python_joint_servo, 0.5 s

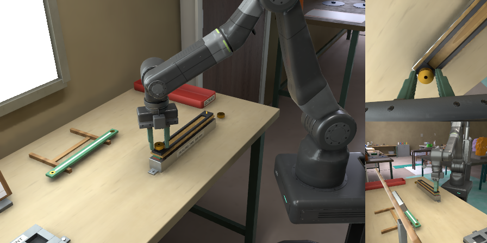R joints -8 33 87 0 60 -95, 548 -1 82, 0 0 -100, -98 -21 0, 34. Torso joints 410. Base. Camera 458 975 705, 2 -87 -49, -100 0 -3
arm.servo_j([-0.133, 0.578, 1.512, -0.004, 1.047, -1.653])
arm.gripper.move(0.034)
torso.move(0.410)
base.move(0.000, 0.000, 0.000)

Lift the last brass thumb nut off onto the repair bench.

arm.servo_j([-0.131, 0.579, 1.511, -0.001, 1.045, -0.627])
